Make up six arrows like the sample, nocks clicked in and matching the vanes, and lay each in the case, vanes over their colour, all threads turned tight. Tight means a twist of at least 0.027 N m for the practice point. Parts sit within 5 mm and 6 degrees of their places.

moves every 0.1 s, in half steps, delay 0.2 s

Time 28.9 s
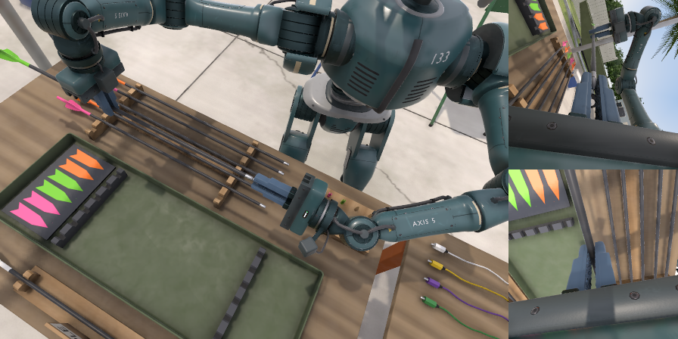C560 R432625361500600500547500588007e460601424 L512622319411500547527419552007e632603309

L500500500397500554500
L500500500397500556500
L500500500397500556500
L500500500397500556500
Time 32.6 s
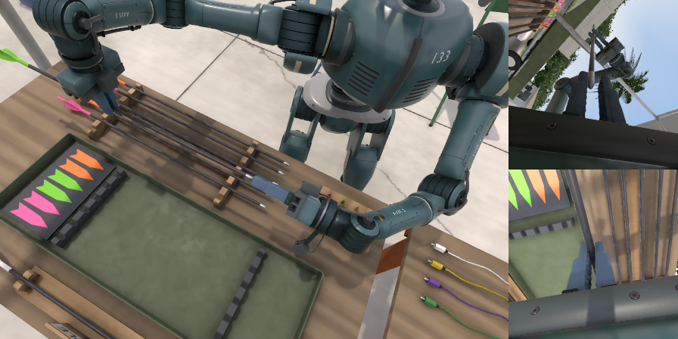C560 R432625361500600500546501589007e460600424 L512622319411500546471423444015e627640324

L500500500603500446500
L500500500603500446500
L500500500603500446500
L500498500601500446500
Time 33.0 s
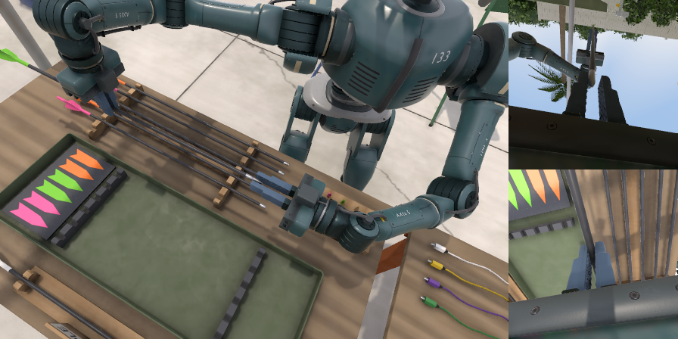C560 R432625361500600500546501589007e460600424 L512622319411500546454502411015e629636321

L500500500603500444500
L500502500605502444500
L500500500603500446500
L500500500603500444500
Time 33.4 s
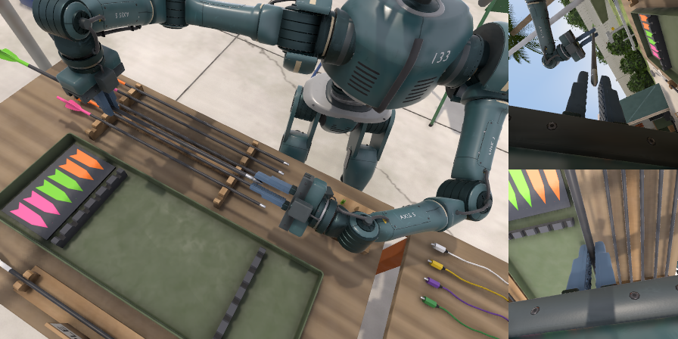C560 R432625361500600500546501589007e460600424 L512622319411500546472579446015e631631317

L502500500603500444500
L502500500603500444500
L500500500603500446500
L500500500603500446500
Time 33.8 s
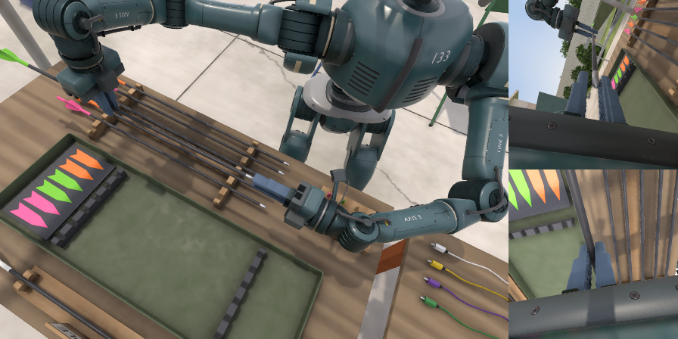C560 R432625361500600500546501589007e460600424 L512622319411500546511597522015e633625314

L500500500603500444500e500458486
L500498500603502444500
L500500500603500446500
L500500500603500446500
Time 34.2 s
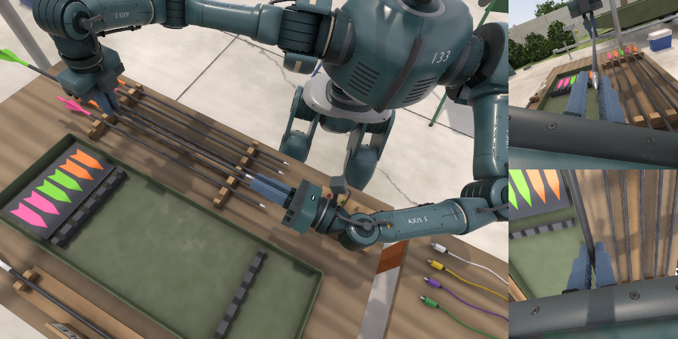C560 R432625361500600500546501589007e460601424 L512622319411500546542542581015e634617311

L500500500603500446500
L500500500603500444500
L500500502601502444500
L500498500601502446500
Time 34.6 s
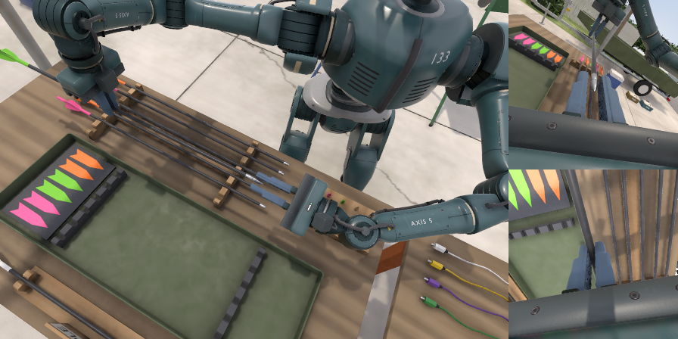C560 R432625361500600500546501589007e460601424 L512622319411500546541454579015e633609309

L500500500603500446500
L500500500603500446500
L500500502593500449485
L500500500558500469500
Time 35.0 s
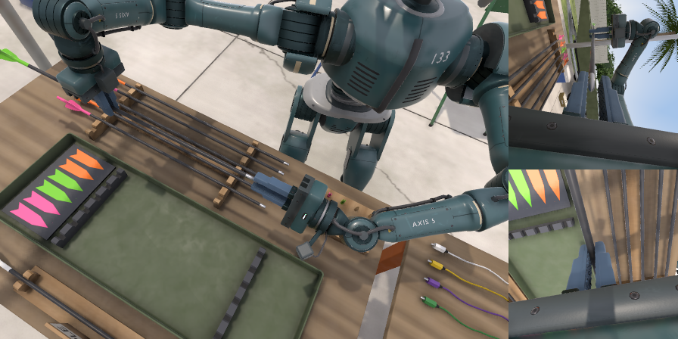C560 R432625361499600500546501589007e460601424 L512622319412500547509402518015e631601309

L500500500521500489500
hold
hold
hold
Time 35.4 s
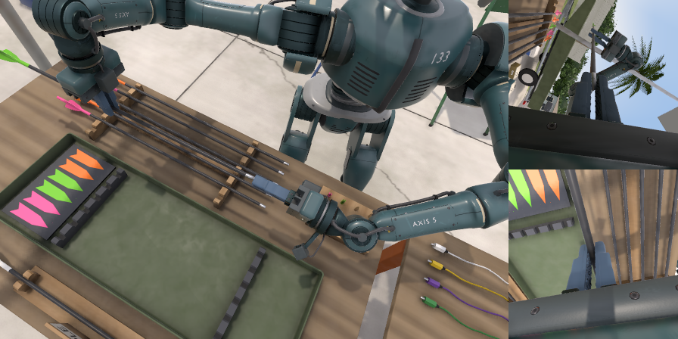C560 R432625361500600499546501589007e460601424 L512622319411500546485405472007e630597309

L500500500455500525500
L500500500412500548500
L500500500397500554500
L500500500399500554500
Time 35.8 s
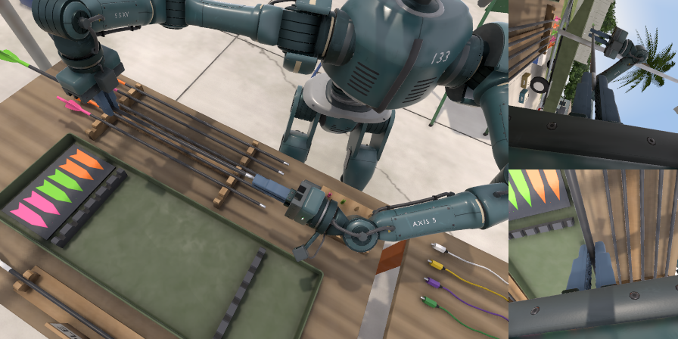C560 R432625361500600499546501589007e460601424 L512622319411500547498400496007e630598309

L500500500397500556500
L500500500397500556500
L500500500397500554500
L500500500397500554500
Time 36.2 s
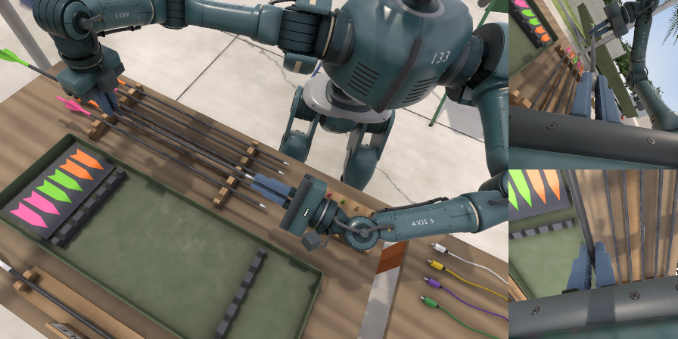C560 R432625361499600500547501589007e460601424 L512622319412500547535433566007e632606309

L500500500397500556500
L500500500397500556500
L500500500399500556500
L500500500397500556500
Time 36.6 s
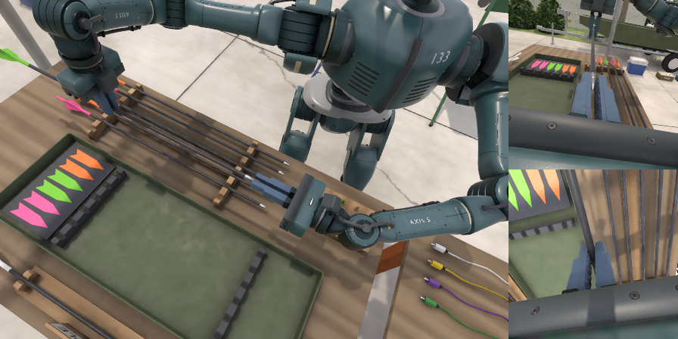C560 R432625361499600500547501588007e460601424 L512622319412500547546517587007e633614310

L498500500397500556500
L498500500399500554500
L500500502397500556500
L500500502397500556500
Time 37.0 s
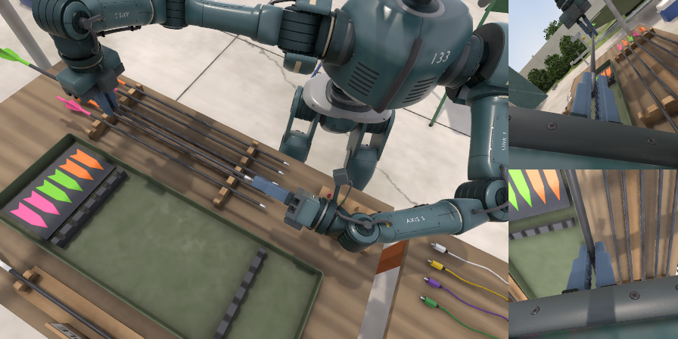C560 R432625361500600499547501588007e460601424 L512622319412500547523588543007e633622312

R500500500502498500500 L498500500399500554500e494524513
L498500500399500554500
L500500500397500556500
L500500502397500556500
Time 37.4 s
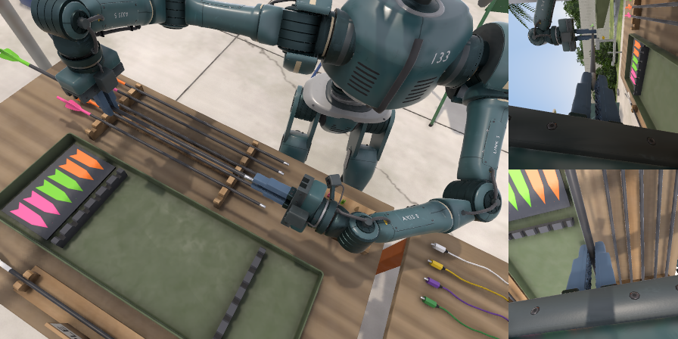C560 R432625361500600500547500588007e460600424 L512622319412500547483593466007e632629315

L498498500397500556500
L498498500397500556500
L498500500397500556500
L500500502397500556500
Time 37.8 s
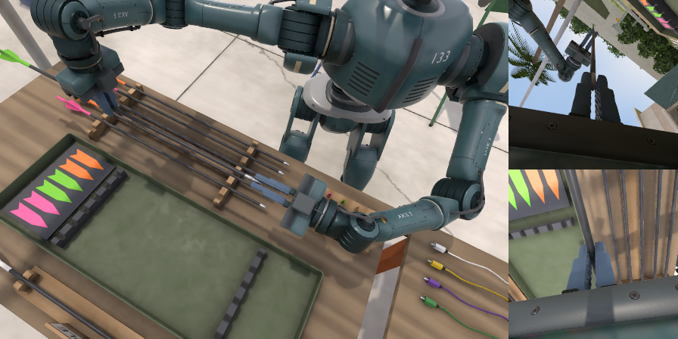C560 R432625361501600500547500588007e460600424 L512622319412500547455528415007e630635319

L500500502397500554500
L498500500397500554500
L498500500397500556500
L498500500397500556500
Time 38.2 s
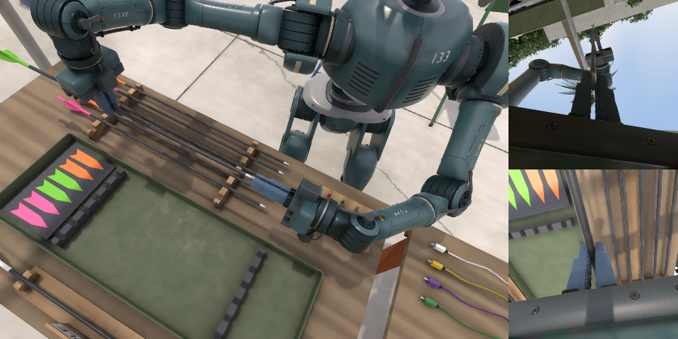C560 R432625361500600500546500589007e460600424 L512622319411500546462442428007e627639323

L500500500399500554500
L500500502405500551510
L500500500440500533508
L498500500479500511500
